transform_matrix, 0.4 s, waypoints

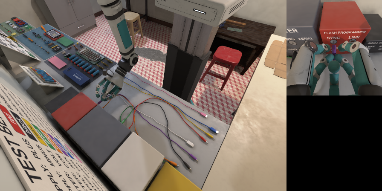R 591 -61 100, 87 7 -49, -35 -62 -70, 23, tips 0 -29 146, 28 -9 147, 5 6 146, 12 -17 93, -8 -3 147. Base. Camera 717 393 669, -40 -44 -80, -72 70 -3
matrix: 0.355 -0.346 0.868 0.591 -0.782 -0.619 0.072 -0.061 0.513 -0.704 -0.491 0.100; gripper: 0.023; thumb: 0.000 -0.029 0.146; index: 0.028 -0.009 0.147; middle: 0.005 0.006 0.146; ring: 0.012 -0.017 0.093; little: -0.008 -0.003 0.147
base: 0.000 0.000 0.000

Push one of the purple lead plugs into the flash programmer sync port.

matrix: 0.369 -0.337 0.866 0.601 -0.775 -0.626 0.087 -0.060 0.513 -0.703 -0.493 0.099; gripper: 0.022; middle: 0.004 0.005 0.145; little: -0.005 -0.002 0.145
